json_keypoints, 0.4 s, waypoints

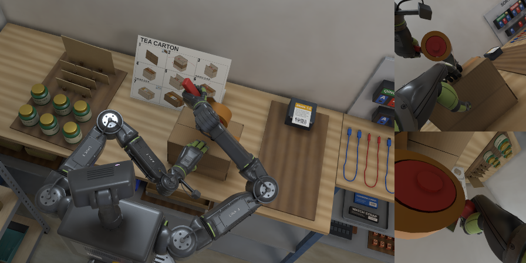R 590 -112 381, 100 -2 -6, -3 78 -63, 0, tips 10 55 110, 20 35 77, 6 37 76, -8 26 75, -19 27 75. L 417 -175 177, 59 -16 -79, -76 22 -61, 72, tips 15 -4 124, 21 -90 125, 4 -92 125, -13 -91 122, -27 -89 109. Base. Camera -322 -288 1582, 51 10 -85, 29 -95 7
{"right": {"points": [469.9, -110.0, 388.5, 589.9, -119.7, 387.1, 589.4, -104.2, 374.5], "thumb": [9.7, 54.8, 110.1], "index": [20.2, 35.1, 76.8], "middle": [5.9, 37.0, 76.3], "ring": [-8.3, 25.7, 75.1], "little": [-19.2, 26.9, 74.5]}, "left": {"points": [346.0, -155.5, 272.2, 381.6, -164.6, 149.1, 451.6, -185.2, 205.2], "thumb": [15.2, -3.8, 124.2], "index": [21.3, -89.9, 125.2], "middle": [4.0, -91.8, 125.3], "ring": [-12.6, -90.6, 121.7], "little": [-27.0, -88.9, 109.2]}, "base": [0.0, 0.0, 0.000]}

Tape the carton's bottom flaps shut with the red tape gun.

{"right": {"points": [473.3, -48.6, 372.0, 593.3, -58.2, 372.5, 592.9, -43.7, 358.8], "thumb": [12.5, 72.3, 99.8], "index": [19.5, 32.7, 71.7], "middle": [6.0, 34.2, 69.5], "ring": [-8.3, 25.8, 70.3], "little": [-17.3, 25.7, 68.6]}, "left": {"points": [349.6, -156.4, 265.1, 386.8, -165.8, 145.1, 446.5, -184.1, 189.6], "thumb": [15.2, -3.7, 124.2], "index": [21.1, -83.0, 125.7], "middle": [4.9, -78.7, 124.5], "ring": [-12.6, -90.9, 121.8], "little": [-27.1, -91.9, 108.6]}, "base": [-0.1, 0.0, 0.000]}
